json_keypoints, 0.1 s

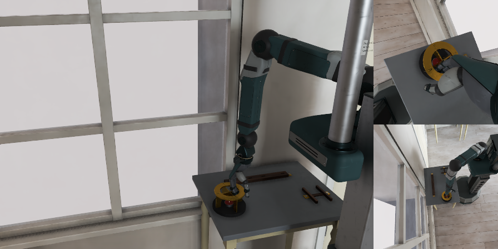R 347 230 95, -50 -22 -84, 75 37 -54, 45, tips 22 27 125, 22 87 126, 4 86 126. Camera -710 718 863, 90 -22 -38, -24 -97 -1
{"arm": {"points": [406.6, 257.2, 195.2, 322.4, 218.3, 112.3, 371.6, 242.2, 76.8], "thumb": [22.4, 26.6, 125.1], "index": [22.1, 87.2, 126.3], "middle": [3.9, 86.3, 126.0]}}

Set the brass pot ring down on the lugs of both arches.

{"arm": {"points": [406.9, 257.7, 195.0, 319.9, 217.3, 114.1, 375.0, 244.2, 74.4], "thumb": [14.6, 12.1, 124.6], "index": [22.1, 77.1, 125.8], "middle": [3.9, 80.2, 125.5]}}
